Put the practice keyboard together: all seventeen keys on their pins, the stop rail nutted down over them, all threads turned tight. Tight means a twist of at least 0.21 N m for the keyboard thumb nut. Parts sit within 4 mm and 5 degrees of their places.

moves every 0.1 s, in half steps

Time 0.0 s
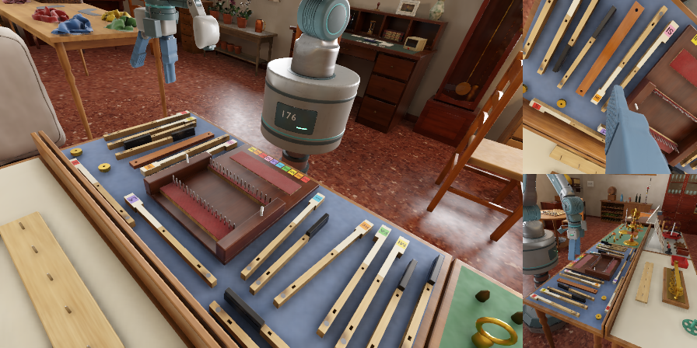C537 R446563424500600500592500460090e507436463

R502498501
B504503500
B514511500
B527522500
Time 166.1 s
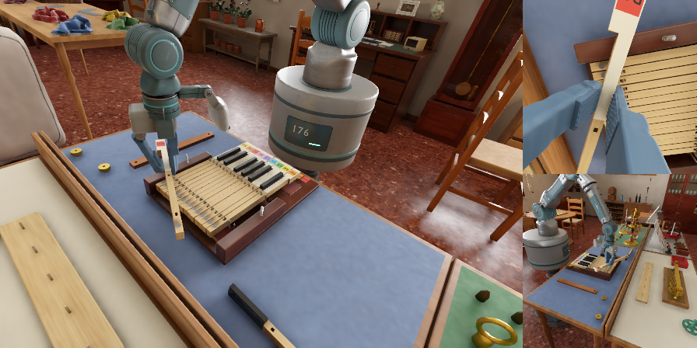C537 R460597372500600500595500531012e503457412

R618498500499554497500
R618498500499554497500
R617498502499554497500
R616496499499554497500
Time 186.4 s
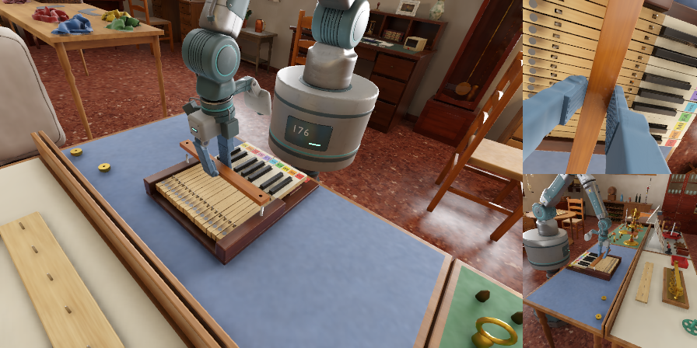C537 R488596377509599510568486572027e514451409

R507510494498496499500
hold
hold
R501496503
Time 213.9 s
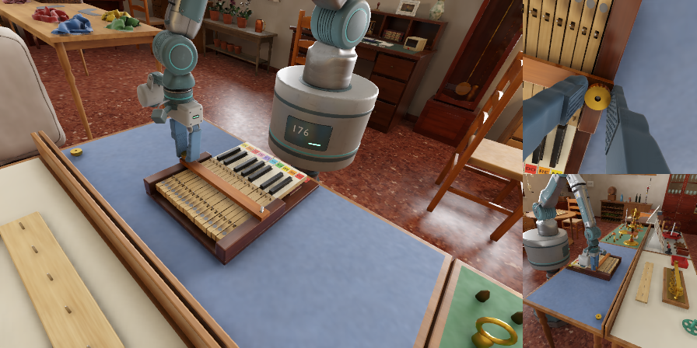C537 R458603397500600500426500567027e497455423

hold
hold
R502498501500496500500
R497498501500482500500
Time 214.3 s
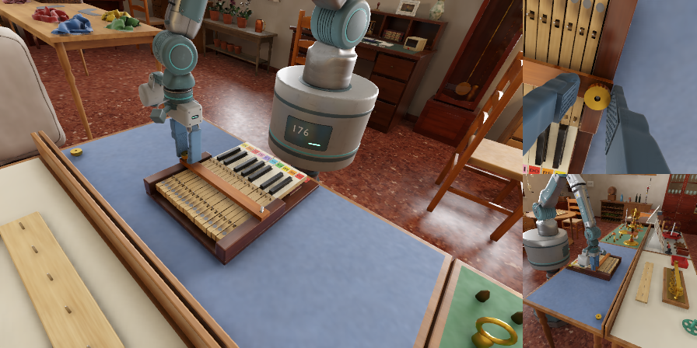C537 R458603398500600500427500568036e497455423

R493498501500460500500
R492496494500424500500
R494496489500394500500
R499496482502376501500
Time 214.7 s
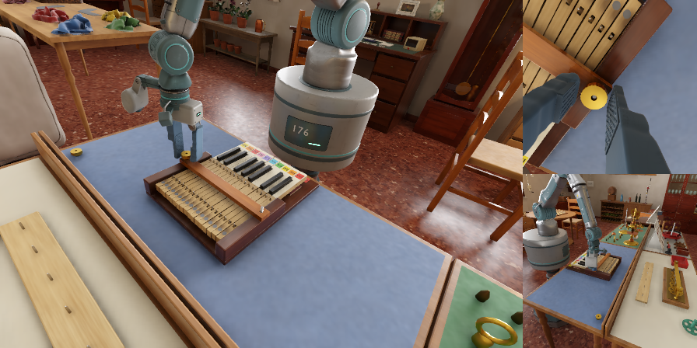C537 R457603396500600500404500527036e496455423

R502498481501372503500
R506498481499370502500
R511498485500370500500
R515496487500372500500
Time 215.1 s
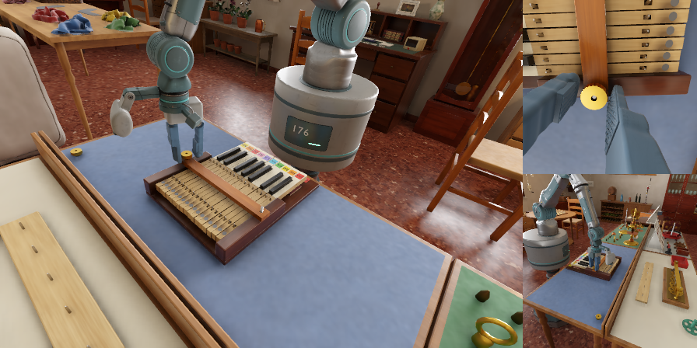C537 R457603393500600500419500442036e497456421

R518496488500372500500
R519498491500372500500
R521498496500372500500
R522498501500372500500
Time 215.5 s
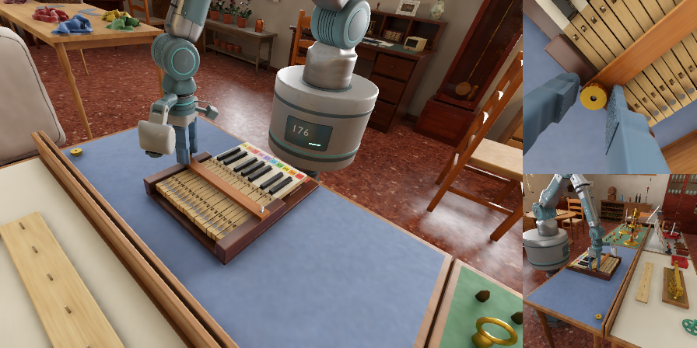C537 R461603391500600500494500400036e499455419

R521496507500370500500
R519496511500370500500
R517496512500372500500
R515498515503372499500
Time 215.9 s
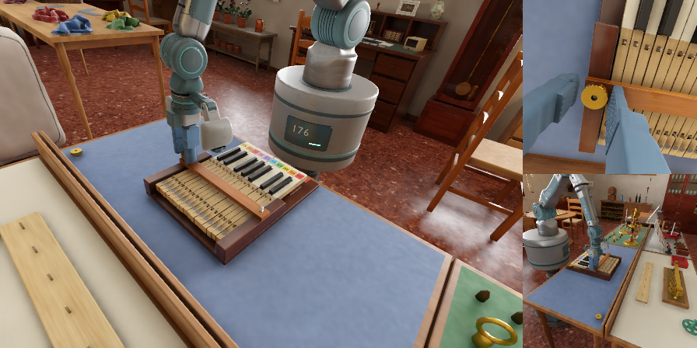C537 R464603392500600499575500433036e500454420

R512498518502372501500
R506498520500372500500
R502498521500372500500
R497498521502370501500
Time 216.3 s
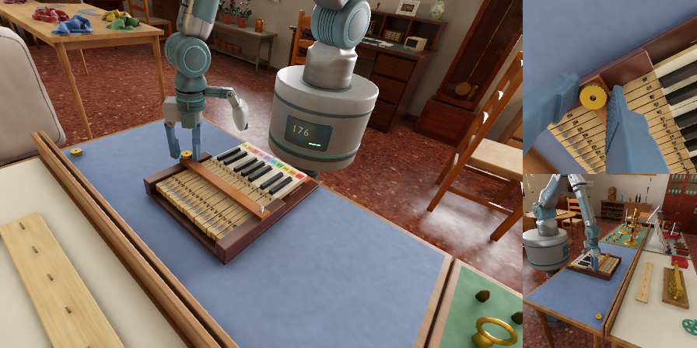C537 R465603396500600499599500516036e500453422

R494496519502370501500
R491496516502372501500
R486498511502374501500
R485498509502388501500
